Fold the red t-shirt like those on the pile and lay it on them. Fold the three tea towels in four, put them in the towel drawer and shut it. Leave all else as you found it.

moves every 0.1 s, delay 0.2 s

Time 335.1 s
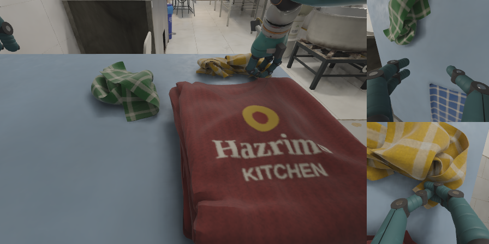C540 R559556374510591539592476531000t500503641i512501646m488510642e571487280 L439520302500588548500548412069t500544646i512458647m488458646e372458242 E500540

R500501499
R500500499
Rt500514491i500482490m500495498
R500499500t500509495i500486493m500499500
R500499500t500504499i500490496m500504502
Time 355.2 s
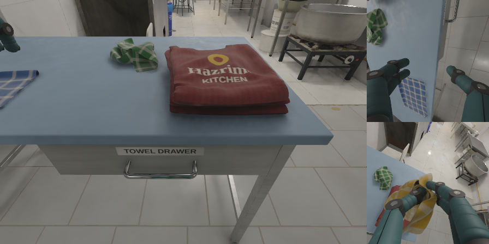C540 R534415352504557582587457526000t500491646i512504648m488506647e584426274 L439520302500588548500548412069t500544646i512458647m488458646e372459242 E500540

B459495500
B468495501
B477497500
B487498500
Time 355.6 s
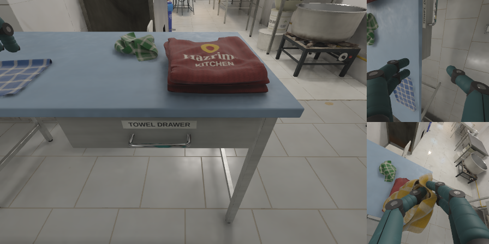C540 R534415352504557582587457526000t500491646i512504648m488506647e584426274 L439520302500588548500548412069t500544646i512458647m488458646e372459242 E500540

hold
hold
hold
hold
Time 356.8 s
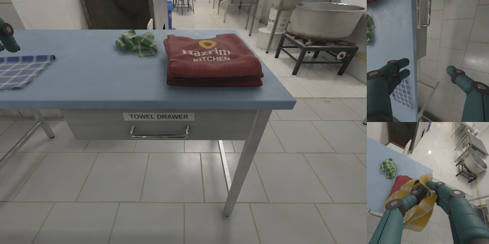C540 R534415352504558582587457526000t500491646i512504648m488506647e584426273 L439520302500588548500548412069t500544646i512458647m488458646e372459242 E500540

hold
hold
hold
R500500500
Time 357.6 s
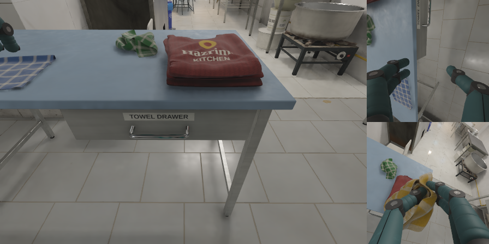C540 R534415352504558582587457526000t500491646i512504648m488506647e584426273 L439520302500588548500548412069t500544646i512458647m488458646e372459242 E500540

hold
hold
hold
hold
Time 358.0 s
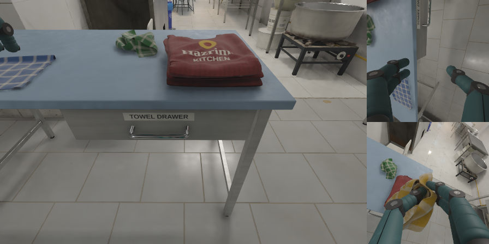C540 R534415352504558582587457526000t500491646i512504648m488506647e584426273 L439520302500588548500548412069t500544646i512458647m488458646e372459242 E500540

hold
hold
hold
hold
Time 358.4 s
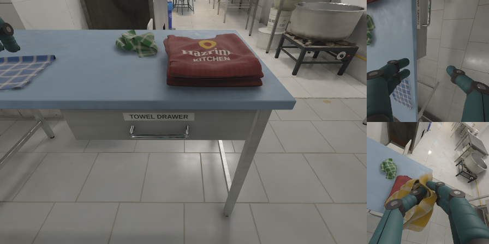C540 R534415352504558582587457526000t500491646i512504648m488506647e584426274 L439520302500588548500548412069t500544646i512458647m488458646e372459242 E500540

hold
hold
hold
hold
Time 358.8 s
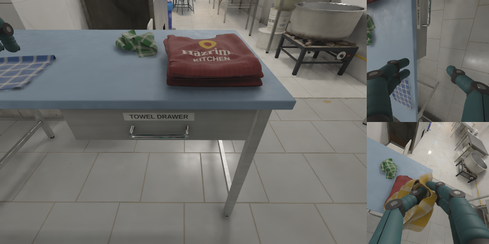C540 R534415352504558582587457526000t500491646i512504648m488506647e584426274 L439520302500588548500548412069t500544646i512458647m488458646e372459242 E500540

hold
hold
hold
hold
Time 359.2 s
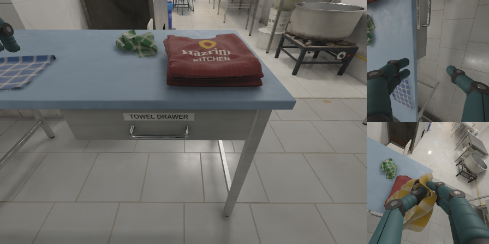C540 R534415352504558582587457526000t500491646i512504648m488506647e584426274 L439520302500588548500548412069t500544646i512458647m488458646e372459242 E500540

hold
hold
hold
hold
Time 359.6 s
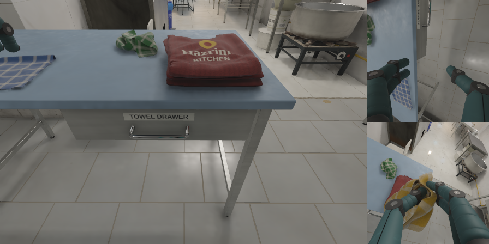C540 R534415352504558582587457526000t500491646i512504648m488506647e584426273 L439520302500588548500548412069t500544646i512458647m488458646e372459242 E500540

hold
hold
hold
hold
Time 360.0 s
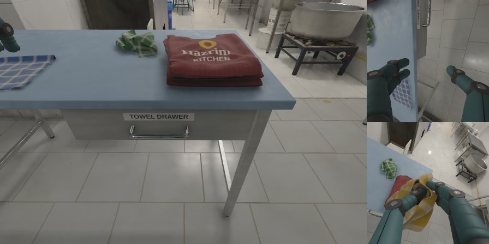C540 R534415352504558582587457526000t500491646i512504648m488506647e584426273 L439520302500588548500548412069t500544646i512458647m488458646e372459242 E500540

hold
hold
hold
hold
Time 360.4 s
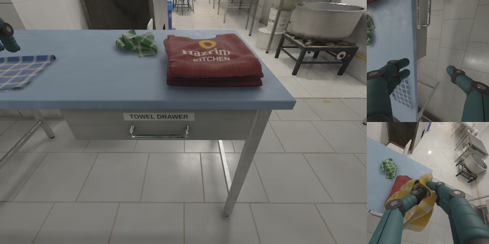C540 R534415352504558582587457526000t500491646i512504648m488506647e584426273 L439520302500588548500548412069t500544646i512458647m488458646e372459242 E500540

L510510503505500500500t500498500i500501500m500502500
L520522506510500500500t500493500i500505500m500505500
L524529506512500500500t500498500i500501500m500501500
L524531506512500500500t500491499i500508500m500508500
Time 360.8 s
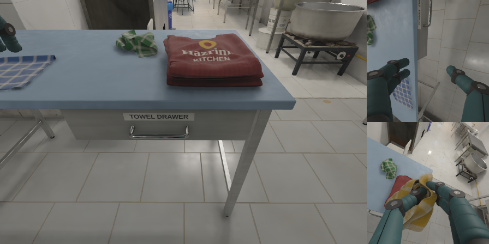C540 R534415352504558582587457526000t500491646i512504648m488506647e584426274 L440522303500586550500550414069t500544646i512458647m488458646e373461243 E500540

L524531506511500500500t500498500i500503500m500503500
L524531506511500500500t500494500i500505500m500505500
L523530506511500500500t500499500i500502500m500502500
L523530506511500500500t500494499i500505499m500505499e521538507
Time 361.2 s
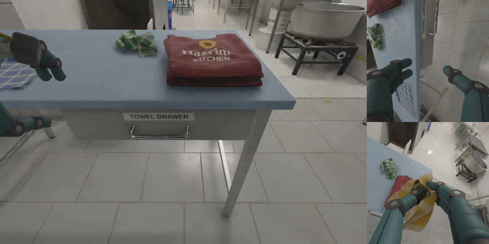C540 R534415352504558582587457526000t500491646i512504648m488506647e584426274 L451535306500577564500564423056t500537645i512463647m488464646e379478251 E500540

L524531506512500500500t500498500i500503500m500502500e523536505
L524531506512500500500t500494500i500504500m500504500
L524530507512500500500t500499501m500502501
L523530507510501499500t500495500i500504500m500504500
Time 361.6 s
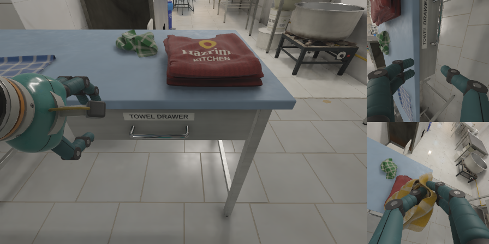C540 R534415352504558582587457526000t500491646i512504648m488506647e584426274 L461548309500565576500576435048t500533645i512467646m488467646e389495254 E500540

L519525510506501499500t500500501i500502500m500502500
L515520513t500495499i500503499m500503499e519512505
L513519515t500501500i500501500m500501500e518508508
L513519516500500500500t500499499i500499500m500499500e518508507
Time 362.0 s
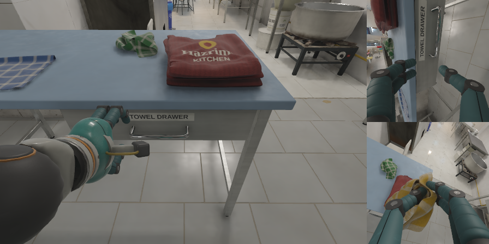C540 R534415352504558582587457526000t500491646i512504648m488506647e584426273 L471561313501554584500584446041t500529646i512471646m488470646e400509253 E500540

L513519516t500501500i500501500m500501500
L513518516t500499500i500502500m500502500
L513519515t500496500i500503500m500503500
L513519515t500498500
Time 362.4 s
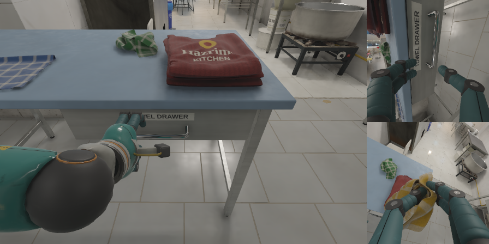C540 R534415352504558582587457526000t500491646i512504648m488506647e584426274 L477569320500553585500585447040t500528645i512471646m488471646e408513256 E500540

L513518516t500496500i500503500m500503500
L512517515t500491498i500507499m500507499
L508511509t500501500i500500501m500500501
Lt500504501e504498503
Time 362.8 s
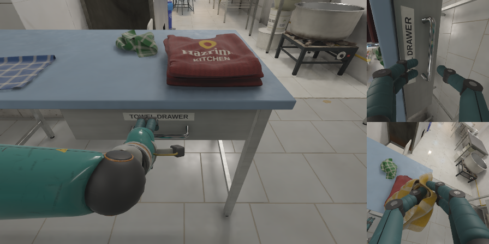C540 R534415352504558582587457526000t500491646i512504648m488506647e584426274 L482577327500553585500585447034t500525645i512474646m488474646e417517257 E500540

Li500497501m500497501
Lm500499500
hold
hold
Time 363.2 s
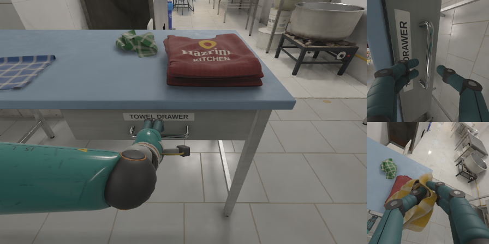C540 R534415352504558582587457526000t500491646i512504648m488506647e584426273 L484580330500553585500585447034t500526645i512475647m488475647e420517258 E500540

L500500499
L500502499
L500503499
hold
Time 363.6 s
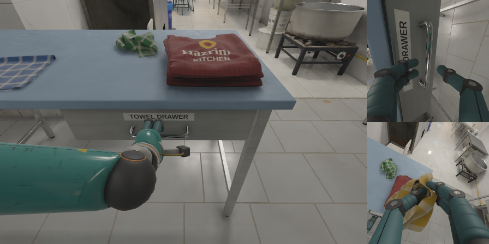C540 R534415352504558582587457526000t500491646i512504648m488506647e584426274 L484581329500553585500585447035t500526646i512475647m488475647e420518258 E500540

hold
L500503506
L501506511t500499500i500501500
L501507513
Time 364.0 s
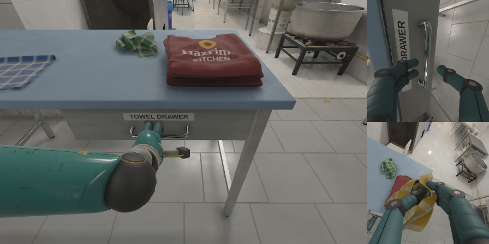C540 R534415352504558582587457526000t500491646i512504648m488506647e584426273 L484581329501553585500585447035t500526646i512475647m488475647e421518258 E500540

L500508514m500501500
L500508514
L501507512
L500504507
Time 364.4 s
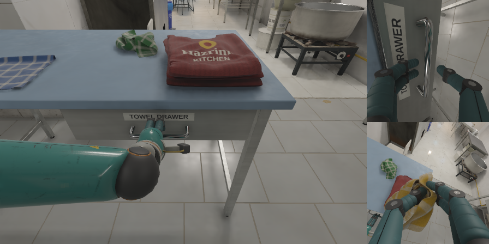C540 R534415352504558582587457526000t500491646i512504648m488506647e584426273 L485585335500553585500585447033t500526646i512475647m488475647e424518259 E500540

L500501502
L500500500
hold
Lt500495500i500505500m500504500
Li500506500m500505500
Lt500495500i500506500m500505500
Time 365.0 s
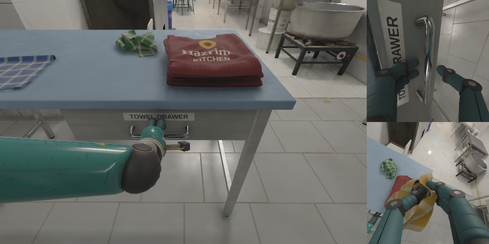C540 R534415352504558582587457526000t500491646i512504648m488506647e584426274 L485586338500553585500585447033t500525646i512476647m488476647e426519259 E500540

Lt500495500i500506500m500505500
Lt500495500i500506500m500505500
Lt500495500i500506500m500505500
Lt500495500i500506500m500505500
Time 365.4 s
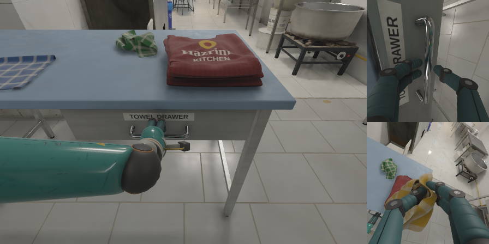C540 R534415352504558582587457526000t500491646i512504648m488506647e584426273 L485586338500553585500585447019t500519646i512483647m488482647e426519259 E500540

Lt500495500i500506500m500505500
Lt500495500i500506500m500505500
Lt500495500i500506500m500505500
Lt500495500i500505500m500505500
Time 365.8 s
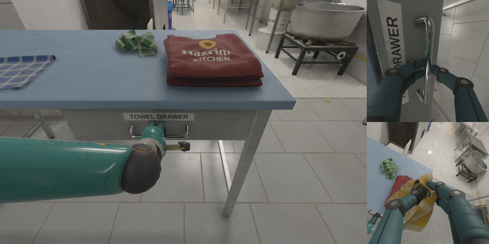C540 R534415352504558582587457526000t500491646i512504648m488506647e584426273 L485586338500553585500585447007t500513646i512490647m488487647e426519259 E500540

Lt500495500i500504499m500506500
Lt500496498i500505498m500503499
Lt500487493i500512494m500509495
Lt500479487i500518490m500515491
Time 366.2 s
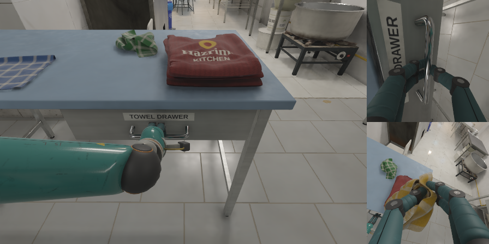C540 R534415352504558582587457526000t500491646i512504648m488506647e584426273 L485586338500553585500585447000t500508646i512494647m488493647e426519259 E500540

Lt500478486i500520489m500516491
Lt500478487
Lt500480488i500518491m500514493
Li500517491
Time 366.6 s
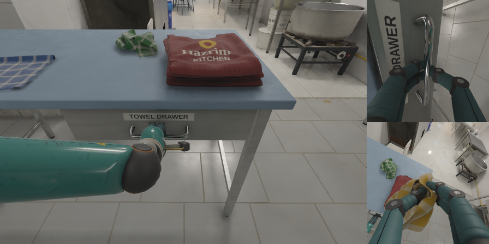C540 R534415352504558582587457526000t500491646i512504648m488506647e584426273 L485587338500554584500584446000t500505644i512497645m488496644e427519259 E500540

hold
hold
hold
hold
hold
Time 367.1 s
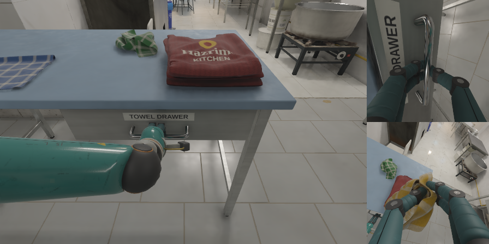C540 R534415352504558582587457526000t500491646i512504648m488506647e584426273 L485587338500554584500584446000t500505644i512497646m488496644e427519259 E500540

hold
L500498495
L500498491
L500498488
L501498486e495500499
L501498486
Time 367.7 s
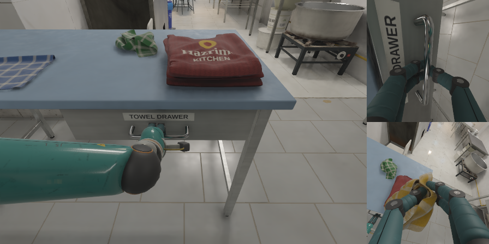C540 R534415352504558582587457526000t500491646i512504648m488506647e584426273 L485587338500553585500585447000t500505644i512497646m488496645e426519258 E500540

L501498485
L500498479
L500498474
L500498471
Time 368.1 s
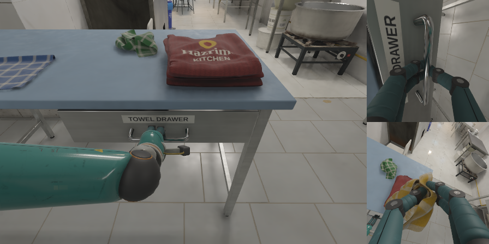C540 R534415353504558582587457526000t500491646i512504648m488506647e584426273 L485587335500553585500585447000t500504644i512497646m488496645e425519258 E500540

L500498471e491504492
L500498471e491504493
L500498472e492505492
L500498471e492505491
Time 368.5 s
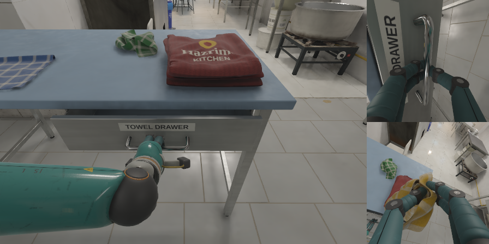C540 R534415352504558582587457526000t500491646i512504648m488506647e584426273 L485587326500553585500585447000t500504644i512497646m488496645e422521255 E500540

L500498471e493505491
L500498471
L500498471
L500498471
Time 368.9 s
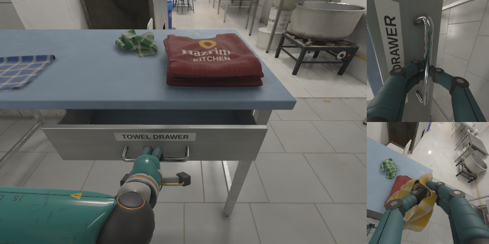C540 R534415352504558582587457526000t500491646i512504648m488506647e584426273 L485587317500553585500585447000t500504644i512497646m488496645e419523252 E500540

L500498471
L500498471e495505491
L500498472e496504492
L500498480
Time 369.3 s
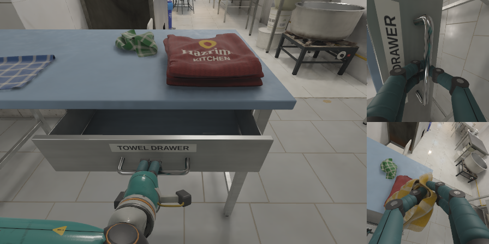C540 R534415353504558582587457526000t500491646i512504648m488506647e584426273 L485587308500553585500585447000t500504644i512497646m488496645e417525248 E500540

L500498488
hold
hold
hold
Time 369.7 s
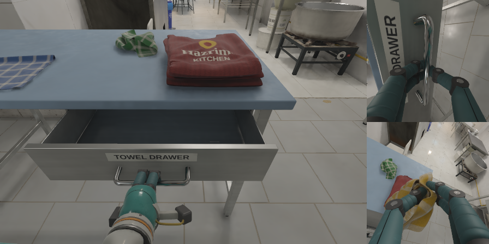C540 R534415352504558582587457526000t500491646i512504648m488506647e584426273 L485587302500553585500585447000t500504644i512497646m488496645e416526246 E500540

hold
B499500500
B491500500
B476500500
B461500500
B452500500
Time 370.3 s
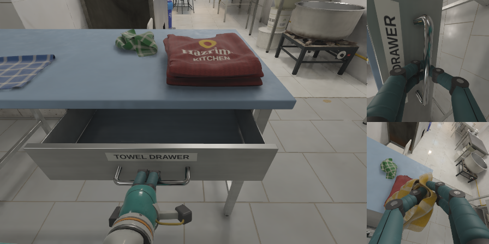C540 R534415353504558581587458526000t500491646i512504648m488506647e584426272 L484587302500553585500585447000t500504643i512496646m488496645e416526245 E500540

B451500501
B459500501
B474500500
B490500500
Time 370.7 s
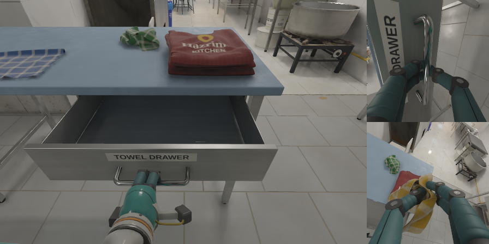C540 R534415352504558582587457526000t500491646i512504648m488506647e584426274 L484587302500553585500585447000t500504644i512496646m488495645e416526247 E500540

hold
hold
hold
hold
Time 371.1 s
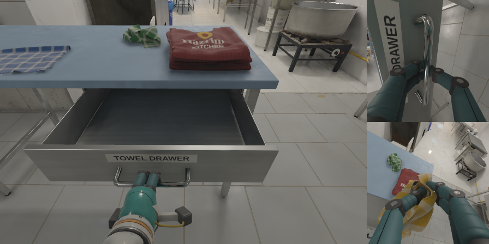C540 R534415352504558582587457526000t500491646i512504648m488506647e584426273 L485587301500553584500584447000t500504643i512497646m488496645e416526246 E500540

hold
hold
L500500500
R500499499
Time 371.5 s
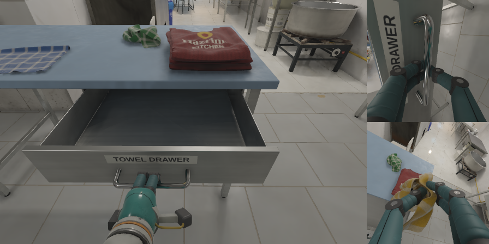C540 R534415352504558582587457526000t500491646i512504648m488506647e584426273 L484587301500554584500584446000t500504643i512498645m488497644e416527246 E500540

Lm500513493
Lt500481489i500516491
hold
hold
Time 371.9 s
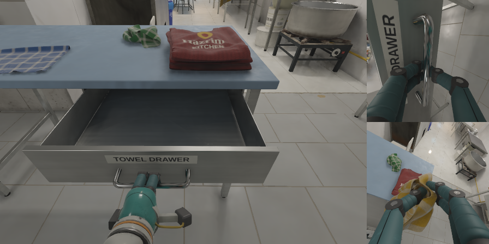C540 R534415352504558582587457526000t500491646i512504648m488506647e584426273 L485588301500553585500585447000t500503643i512499645m488498644e416527246 E500540

hold
hold
hold
Lm500514493
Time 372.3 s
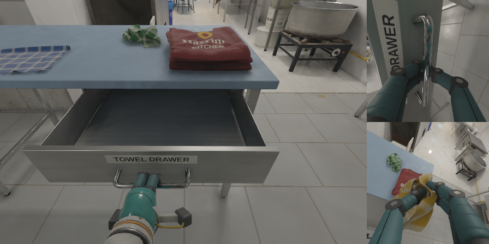C540 R534415352504558582587457526000t500491646i512504648m488506647e584426273 L485588301500553584500584447000t500503643i512498645m488498644e416527246 E500540

hold
hold
Li500517491
hold
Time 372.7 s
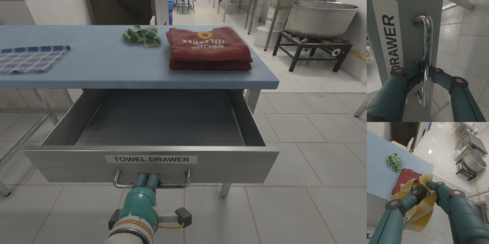C540 R534415352504558582587457526000t500491646i512504648m488506647e584426273 L485588301500553584500584447000t500503643i512498645m488498644e416527246 E500540

hold
hold
Lt500481488
hold
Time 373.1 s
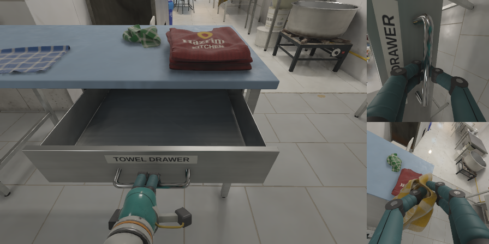C540 R534415352504558582587457526000t500491646i512504648m488506647e584426273 L485588301500553584500584447000t500503643i512499645m488498644e416527246 E500540

hold
hold
hold
hold
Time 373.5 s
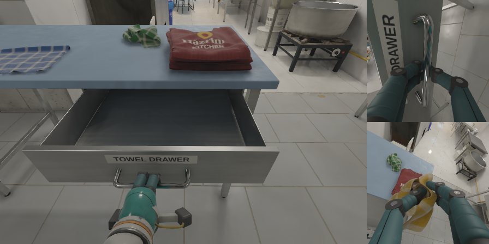C540 R534415352504558582587457526000t500491646i512504648m488506647e584426273 L485588301500553584500584447000t500503643i512499645m488498644e416527246 E500540

hold
hold
hold
hold
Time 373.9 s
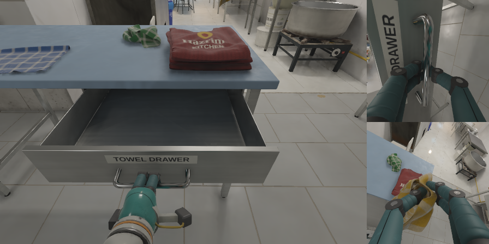C540 R534415352504558582587457526000t500491646i512504648m488506647e584426273 L484588301500553584500584447000t500503643i512499645m488498644e416527246 E500540

hold
hold
hold
hold
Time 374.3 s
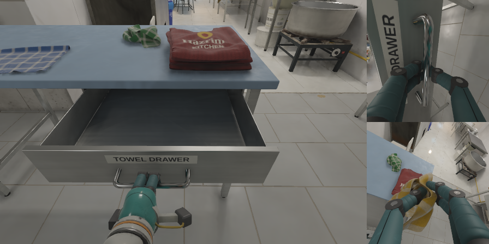C540 R534415352504558582587457526000t500491646i512504648m488506647e584426273 L485588301500553584500584447000t500503643i512499645m488498644e416527246 E500540

hold
hold
hold
hold
